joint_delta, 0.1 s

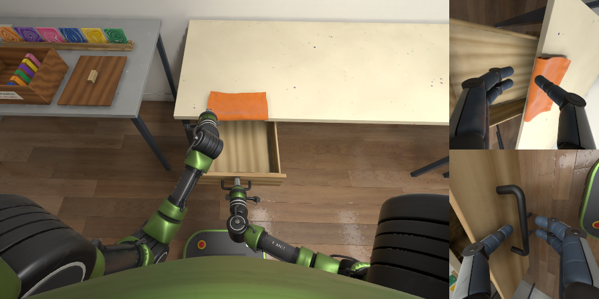R joints -62 -24 98 -78 -60 -81, 352 -50 714, 52 -1 -86, -85 2 -52, 36, tips 0 -27 146, 12 26 146, -12 26 147. L joints -28 -3 110 -41 -48 -138, 566 60 887, 50 2 -87, 87 4 50, 34, tips 0 26 145, 12 -25 146, -12 -25 147. Torso joints 617. Base. Head 0 63. Camera 95 0 1602, 45 0 -89, 0 -100 0

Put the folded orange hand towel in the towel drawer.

R490486543535485461499t500500500i500500500 L500500501500499500501i500500500m500500500 B500500500
